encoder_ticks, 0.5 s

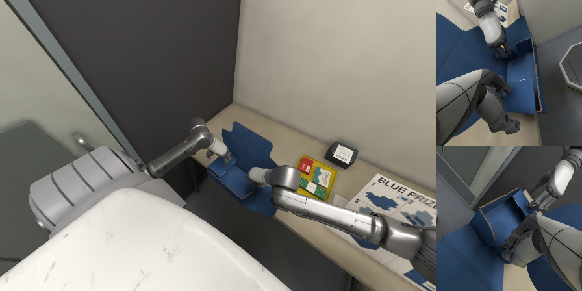R joints 60 26 -93 109 34 -48 13, 471 105 844, 25 -8 -96, -6 99 -10, 0, tips 17 40 134, 24 54 135, 7 54 134, -11 52 129. L joints -3 35 -5 131 50 -89 -36, 440 325 880, 5 20 -98, -45 88 15, 64, tips 12 -9 134, 25 -92 135, 6 -88 135, -11 -88 131. Torso joints 812. Base. Head 39 50. Camera 113 50 1506, 50 41 -77, 63 -78 0
2728,2339,986,3293,2440,1507,2200,0,17,40,134,24,54,135,7,54,134,-11,52,129,2010,2448,1988,3533,2615,1031,1641,64,12,-9,134,25,-92,135,6,-88,135,-11,-88,131,812,0,0,2048,2493,2615

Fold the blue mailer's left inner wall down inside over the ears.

2727,2338,984,3288,2442,1510,2197,0,24,67,122,21,37,127,6,51,132,-11,51,128,2079,2499,1952,3465,2747,1024,1453,17,15,-43,128,24,-71,133,7,-77,133,-11,-86,132,811,0,0,2048,2492,2615
